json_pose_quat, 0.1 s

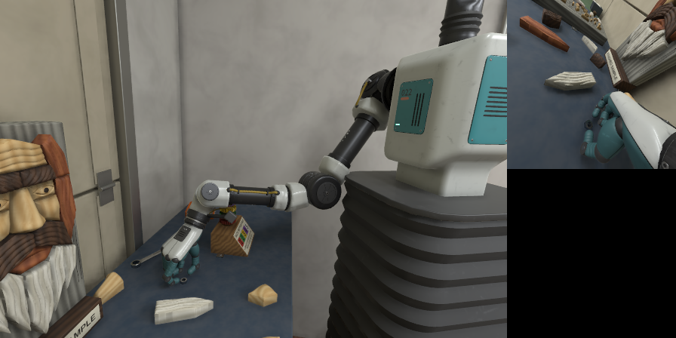R 569 -94 846, 0 1 -100, 69 73 1, 15, tips 17 25 106, 17 68 107, 6 44 74, -10 40 67, -21 39 60. Base. Camera 494 480 1275, -17 -96 -23, -99 16 4
{"arm": {"position": [0.569, -0.094, 0.846], "rotation": [0.000, 0.371, 0.929, 0.003], "gripper": 0.015, "thumb": [0.017, 0.025, 0.106], "index": [0.017, 0.068, 0.107], "middle": [0.006, 0.044, 0.074], "ring": [-0.010, 0.040, 0.067], "little": [-0.021, 0.039, 0.060]}, "base": [0.000, 0.000, 0.000]}

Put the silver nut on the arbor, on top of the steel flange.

{"arm": {"position": [0.569, -0.094, 0.837], "rotation": [-0.001, 0.382, 0.924, -0.001], "gripper": 0.016, "thumb": [0.018, 0.025, 0.106], "index": [0.017, 0.069, 0.108], "middle": [0.006, 0.044, 0.075]}}
